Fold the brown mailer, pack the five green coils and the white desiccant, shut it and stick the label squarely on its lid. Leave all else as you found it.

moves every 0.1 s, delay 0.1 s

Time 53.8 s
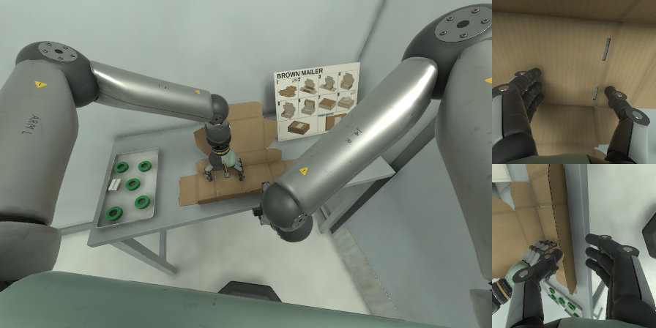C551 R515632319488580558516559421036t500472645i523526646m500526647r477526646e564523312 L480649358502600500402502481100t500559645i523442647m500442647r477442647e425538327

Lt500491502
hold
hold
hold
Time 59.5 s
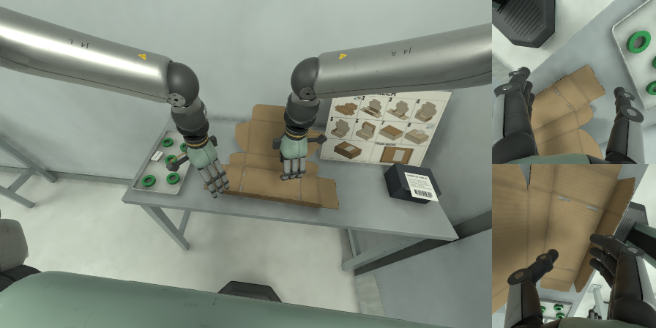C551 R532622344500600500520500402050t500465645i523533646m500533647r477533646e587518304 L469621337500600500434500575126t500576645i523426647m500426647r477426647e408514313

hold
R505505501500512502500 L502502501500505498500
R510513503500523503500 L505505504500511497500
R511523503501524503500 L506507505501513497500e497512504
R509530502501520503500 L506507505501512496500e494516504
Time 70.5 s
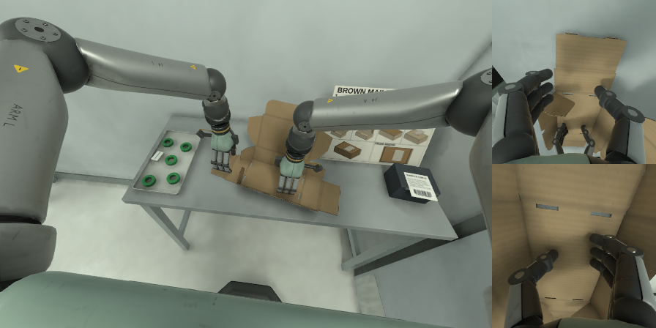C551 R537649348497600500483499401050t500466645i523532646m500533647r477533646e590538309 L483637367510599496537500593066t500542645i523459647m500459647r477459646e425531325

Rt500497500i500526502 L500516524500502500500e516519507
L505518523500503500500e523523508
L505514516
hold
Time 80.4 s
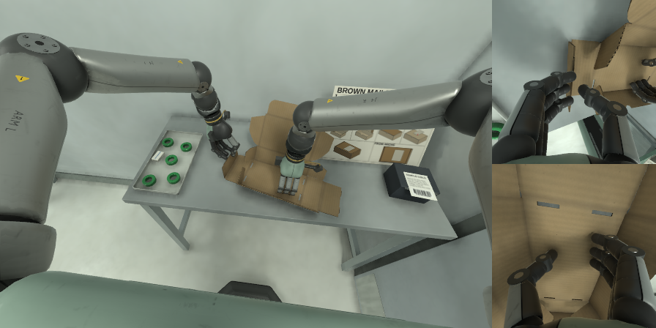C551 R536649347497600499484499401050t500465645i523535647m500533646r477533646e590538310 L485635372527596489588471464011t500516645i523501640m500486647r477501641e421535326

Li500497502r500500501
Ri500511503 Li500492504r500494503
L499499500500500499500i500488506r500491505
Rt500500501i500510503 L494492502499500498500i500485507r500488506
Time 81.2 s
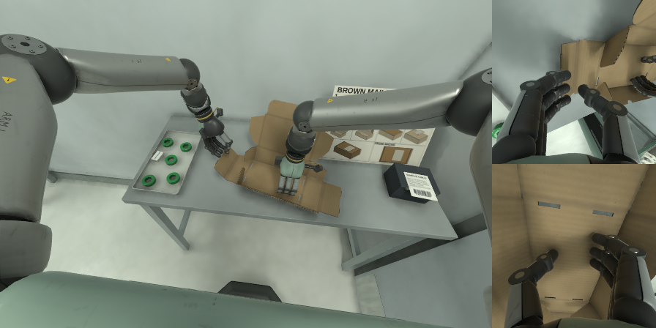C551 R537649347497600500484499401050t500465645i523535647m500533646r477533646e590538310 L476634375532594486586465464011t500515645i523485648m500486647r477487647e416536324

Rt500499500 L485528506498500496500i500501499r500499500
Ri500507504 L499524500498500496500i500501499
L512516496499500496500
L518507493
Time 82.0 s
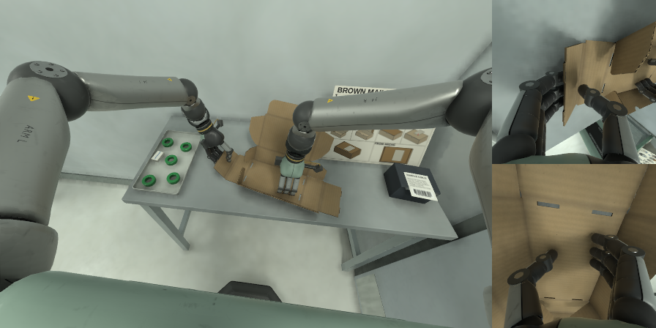C551 R537649347497600499483499401051t500464645i523535646m500533646r477533646e590538310 L481645373539591484583458465011t500515645i523486647m500486647r477486647e416544325

Rt500501500i500506504 L511499496501500502500
Rt500502500i500502502r500499500 L509493497501500503500m500500499
Rt500505500i500498501m500498500r500498500 L508489496503500504500
Rt500509499i500495500m500496500r500496500 L509486494507500505500
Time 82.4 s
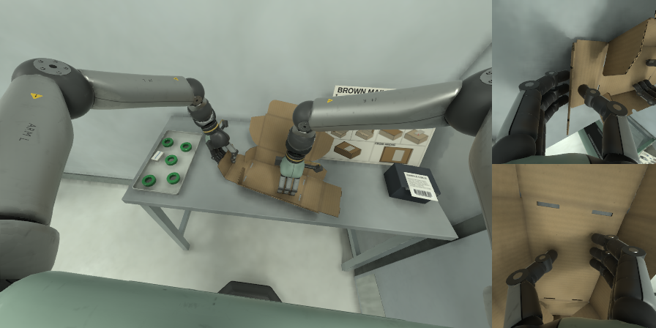C551 R537649347497600499483499401051t500464644i523535646m500533646r477533646e590538309 L485642371535593486585462464012t500515645i523485647m500485646r477486647e418542325

Rt500510499i500494500m500495500r500495500 L510483492511500505500i500501500
L513483490513499506500m500501500
Rt500508499m500496500 L516483489514498506500
Rt500504500i500496501m500498500r500499500 L519485489513498506500
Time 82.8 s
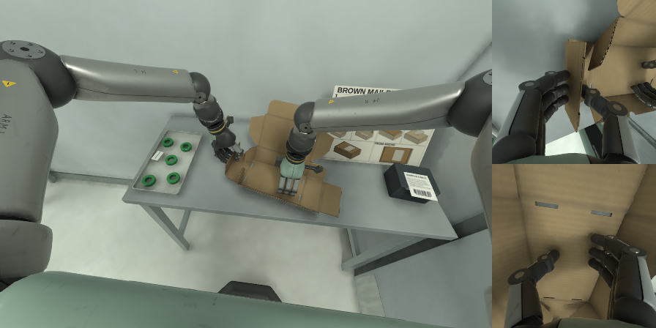C551 R537649347496600500483499401045t500469644i523533645m500531646r477531646e591539309 L490635368527596505589477460013t500515645i523485647m500485647r477484647e416534324

Rt500502500i500497501m500499501 L520488489511499506500m500502500r500503499
Rt500500501i500498502m500500501r500501500 L521490488510499506500
Rt500499501 L523493488508498506500r500506498
Ri500499502m500501501 L525496489505498505500r500508498
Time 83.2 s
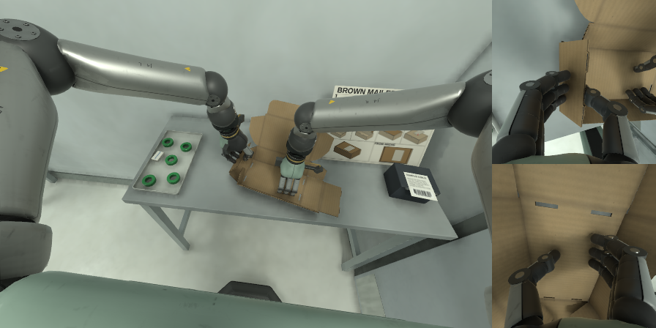C551 R537649347497600500483499401045t500469644i523533645m500531646r477531646e591539309 L498629363517596521591492459014t500517645i523486647m500485647r477480648e423529325

Rt500498501 L523500490502498504500r500510497
L515503494m500503499r500508498
Rr500502501 L506506497t500495498i500502499m500503499r500505498
Lt500493498i500503499m500504499r500505499
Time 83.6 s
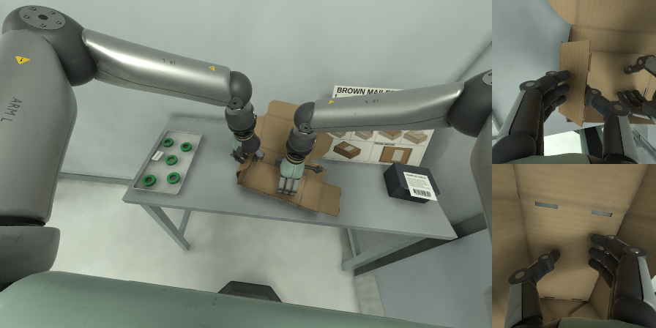C551 R536649347496600500483499401045t500469644i523533645m500531646r477531646e590539310 L504628361512596523592498460015t500518645i523486647m500486647r477480647e431527326

Lm500503499
Rt500497501 L496506500498500497500t500494498i500501500m500503499r500504499
L485503504496501493500t500502499i500494501m500497500r500499500
Rr500502500 L475499508495502490500t500513500i500484501m500487500r500492500
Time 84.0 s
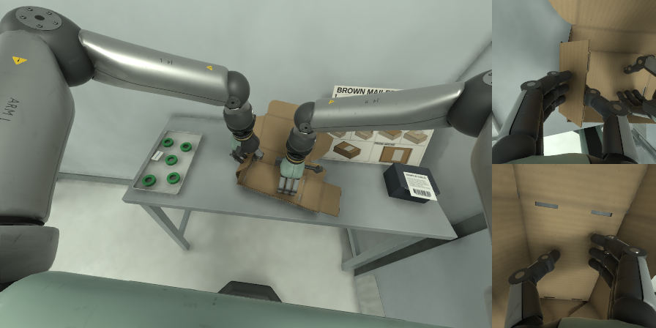C551 R536649347496600500483499401045t500469644i523534645m500531646r477531646e590539310 L501628362516596521591494460013t500515644i523488646m500485647r477480647e425528325

Rm500501501 L470492510495502489500t500519501i500480501m500486500r500487500
L471483511495502489500i500484500m500484500e457499485
L476477512496502490500m500491500
L481477511497502492500
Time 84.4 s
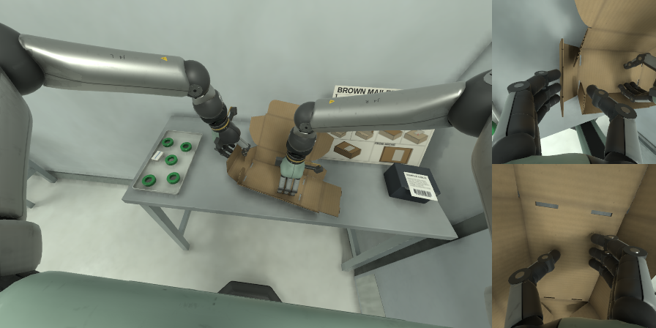C551 R537649347497600500483499401045t500469644i523533645m500531646r477531646e591538309 L490621366532594515588477458046t500532645i523469647m500469647r477468647e407528319

L489487506
Li500499500
hold
hold
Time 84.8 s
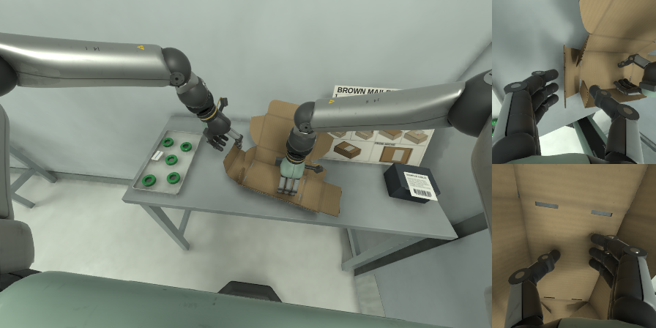C551 R537649347497600500483499401045t500469644i523534645m500531646r477532646e591538309 L487617368535593513586473457049t500534645i523467647m500467647r477467647e404527317

hold
hold
L501501501
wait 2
R499507498e501502500 L508499498497489501500
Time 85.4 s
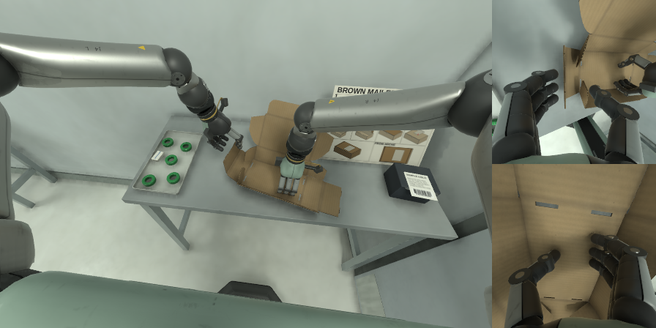C551 R537649347497600500483499401045t500469644i523534645m500531646r477532646e591538309 L487617368535593513586473457049t500534645i523467647m500467647r477467647e404527317

R499500498t500491503i500505503m500507503r500507502 L515498496494477502500
R499492499t500475505i500522505m500523504r500523504 L518498494493473503500
R499485499t500462502i500537502m500538501r500537501 L519498492492473503500
R500481498t500463498i500531499m500531499r500530499 L518497492493473503500
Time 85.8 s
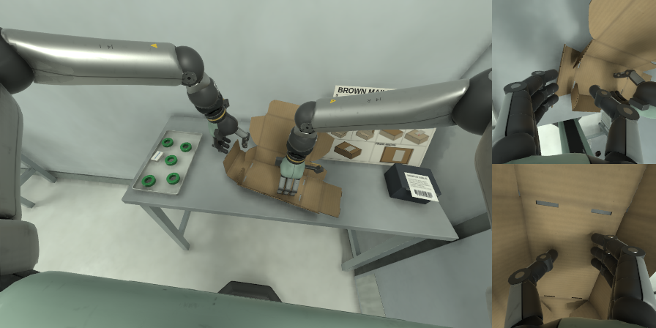C552 R536647346496600500483500401070t500456648i523545650m500544650r477545650e592536307 L493617365528595514596474490049t500534645i523467647m500467647r477467647e412526319

R500481497t500475496i500520497m500520497r500520497 L518498492493472503500
R500481499t500486496i500511497m500511497r500511497 L518500493493473502500
R500482500 L518502494493473502500
R500483499t500497499m500504499r500503499 L517504495493473503500
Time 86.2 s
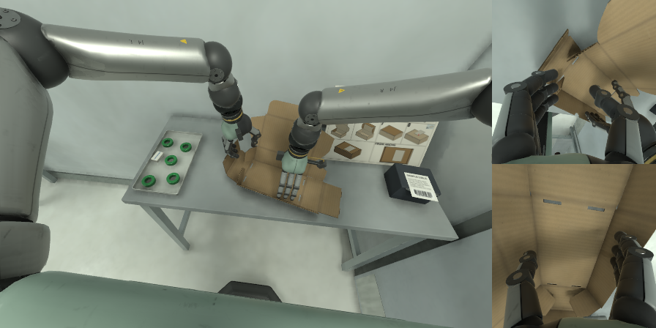C551 R536639346495600501483500401126t500426646i523572647m500571647r477572647e593531306 L501617363519597513592478532049t500534645i523467647m500467647r477467647e424527324

R500482498 L518506494493473503500
R502482496500502501500 L518507493493473503500
R504483494500504501500 L517509493492473502500e532506504
R508488490500506502500 L517511494493472502500e534502502
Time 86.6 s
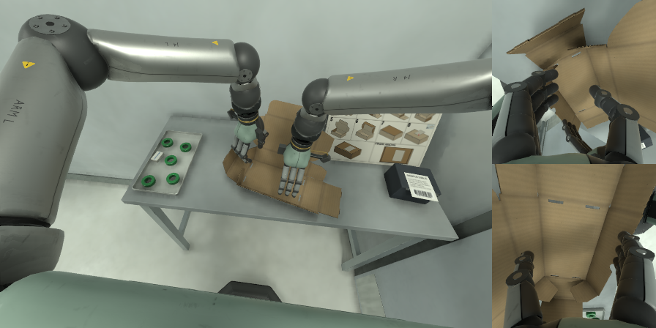C552 R537631345494600501481500402126t500424645i523574647m500574646r477574647e596527303 L509620360510599506572488569049t500534645i523467647m500467647r477467647e438530326

R510493487500509502500 L516515495494474503500e533508502
R512498485500510502500 L514523495494478502500e527518503
R513501484500511503500 L510532495495483501500
R513502484500511503500e519504488 L505536497498491501500
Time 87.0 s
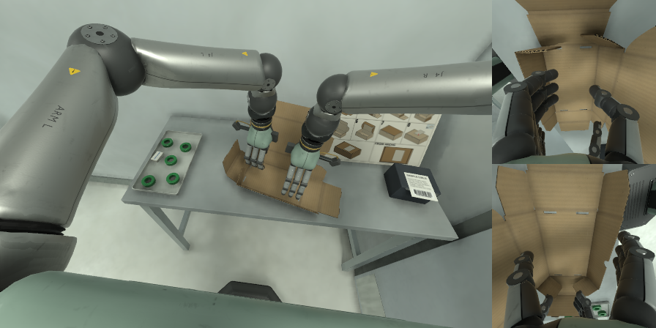C551 R541629339491600503468500405126t500424645i523574647m500574646r477574647e606528298 L515629358505600499542499591049t500534645i523467647m500467647r477467647e449536327

R512502484499511502500e518502488 L501537499
R512501484499511502500 L499534499
R512501484500510503500 L499529499
R512502484500510503500 L499522499
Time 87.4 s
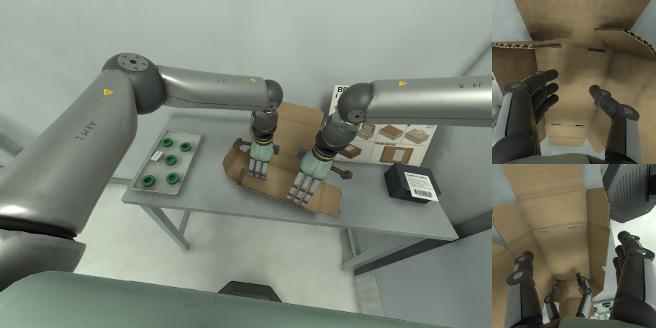C552 R547629333488599504452498412126t500424645i523574647m500574646r477574647e615529291 L516644358504600498538500593049t500534645i523467647m500467647r477467647e452545328

R513502484500511502500 L499516499
R512502484500511502500 L498512499
R511502485500510502500 L498516499
R506502492499506502500 L498517499t500501500
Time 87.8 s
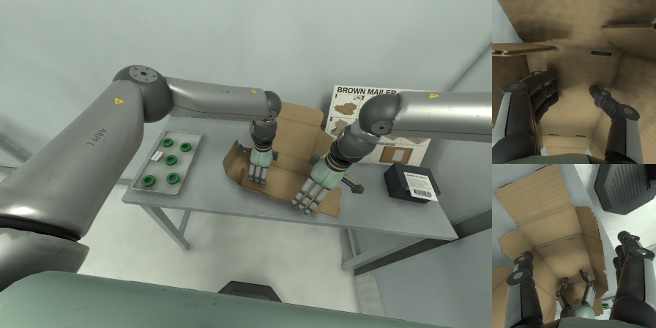C551 R553630327485599507439496421126t500424645i523574647m500574646r477574647e623532285 L516649359504600499538500593049t500534645i523467646m500467646r477467647e453548329

R502501499 Lt500501500
Li500500502
hold
hold
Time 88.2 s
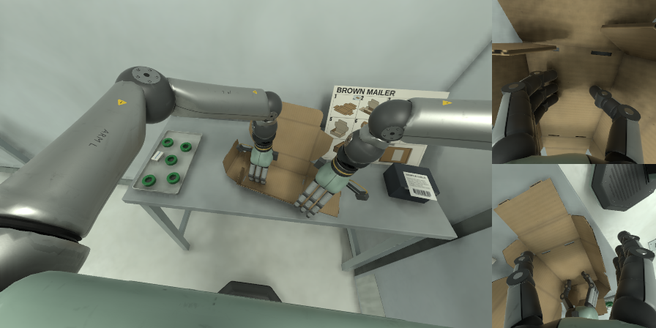C551 R554631326484598506436494423126t500424645i523574647m500574646r477574647e624532285 L516649359503600498538500593049t500534644i523466645m500467646r477467646e454548329

hold
R499499502 Lt500502501i500501503
R499499503
L498516499500500498500
R499500501 Lm500500501
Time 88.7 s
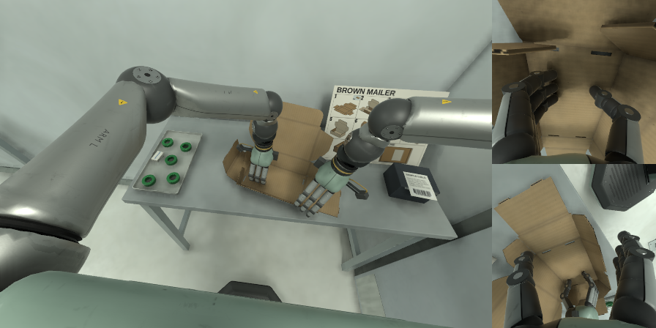C551 R554630327484598506436494423126t500424645i523574647m500574646r477574647e624532285 L516649359503600498538501593049t500534644i523467646m500467646r477467646e454548329

R499500501 Li500501503
Lt500503501
R499507500 Lm500500501
R499520499
R500528501e497512507 Li500501503m500500501
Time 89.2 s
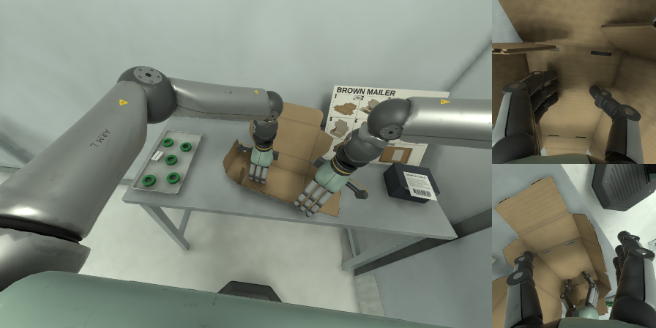C551 R554633326484598506436494423126t500424645i523574647m500574646r477574647e623535286 L516649359503600498538501593049t500534644i523467646m500467646r477467647e455548329

R501527504
R502521508
R504511512 Lt500504502i500501503m500500502
R506504515
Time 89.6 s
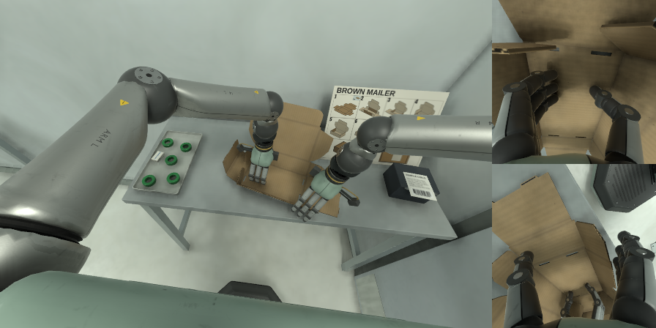C551 R555644329484598506436494423126t500424645i523574647m500574646r477574646e622539288 L516649359503600498538501593049t500534644i523467646m500467647r477467647e455548329

R507501516 Li500501503
R511502511500501499500 L498517499
R517502501500502499500r500495502 Lm500499501
R523501492
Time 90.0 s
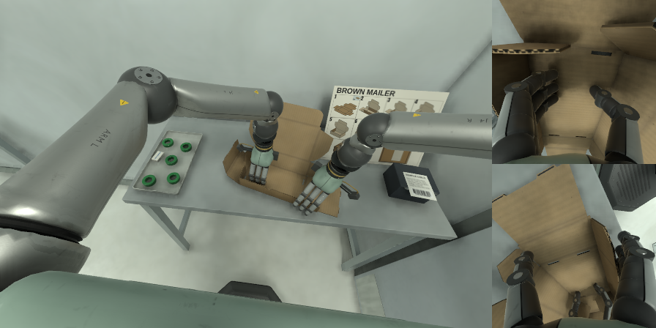C551 R559644334484598506436494424126t500424645i523574647m500574646r477577645e624540287 L516649359503600498538501593049t500534645i523467647m500468647r477467647e455548329

R524500488500502500500r500496502 Lm500499500
R523500492500503500500r500496502
R520501502499504499500e504497493 Li500500502
R515501511498507498500e498496502 Lt500504500
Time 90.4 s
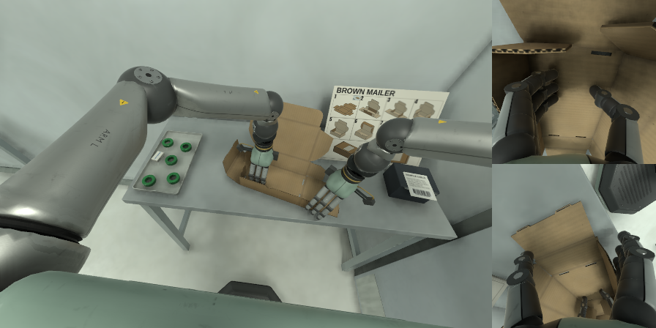C551 R570644330484598507433494426126t500424645i523574647m500574646r477573647e629540280 L516649359502600498538501593049t500534645i523467647m500468647r477467647e454548329

R508501517497510498500 Lm500498500
R501501519497512499500r500499501
R492501517498514500500
R486501512498515500500
